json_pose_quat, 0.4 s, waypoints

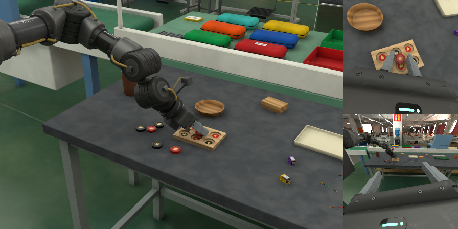R 452 -46 323, -1 100 -7, 97 3 24, 110. L 358 773 32, 37 60 -71, 86 -52 1, 34. Camera 821 -104 641, -47 73 -50, 84 54 0
{"right": {"position": [0.452, -0.046, 0.323], "rotation": [0.421, -0.447, -0.580, -0.535], "gripper": 0.110}, "left": {"position": [0.358, 0.773, 0.032], "rotation": [0.185, -0.804, -0.456, -0.333], "gripper": 0.034}}

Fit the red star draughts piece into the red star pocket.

{"right": {"position": [0.452, -0.046, 0.324]}, "left": {"position": [0.359, 0.774, 0.032], "rotation": [0.189, -0.802, -0.460, -0.331], "gripper": 0.023}}
